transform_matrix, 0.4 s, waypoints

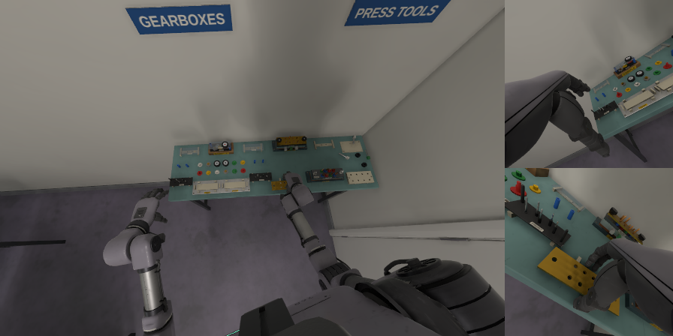R 389 -287 18, 0 0 -100, 96 -27 0, 63, tips 15 7 125, 24 86 126, 5 85 126, -11 40 66, -27 38 60. L 436 276 231, 21 -9 -97, -94 24 -23, 96, tips 15 12 123, 26 -105 124, 5 -106 125, -16 -106 122, -40 -102 103. Base. Camera 212 -19 933, 34 -13 -93, -35 -94 0
right matrix: 0.267 0.964 0.003 0.389 0.964 -0.267 -0.001 -0.287 0.000 0.003 -1.000 0.018; gripper: 0.063; thumb: 0.015 0.007 0.125; index: 0.024 0.086 0.126; middle: 0.005 0.085 0.126; ring: -0.011 0.040 0.066; little: -0.027 0.038 0.060
left matrix: -0.254 -0.944 0.210 0.436 -0.966 0.241 -0.090 0.276 0.034 -0.226 -0.974 0.231; gripper: 0.096; thumb: 0.015 0.012 0.123; index: 0.026 -0.105 0.124; middle: 0.005 -0.106 0.125; ring: -0.016 -0.106 0.122; little: -0.040 -0.102 0.103
base: 0.000 0.000 0.000

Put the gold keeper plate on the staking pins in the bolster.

right matrix: 0.265 0.964 0.005 0.389 0.964 -0.265 -0.002 -0.287 -0.001 0.005 -1.000 0.018; gripper: 0.032; thumb: 0.015 0.021 0.125; index: 0.023 0.071 0.126; middle: 0.005 0.074 0.126
left matrix: -0.254 -0.944 0.210 0.436 -0.966 0.241 -0.090 0.276 0.034 -0.225 -0.974 0.231
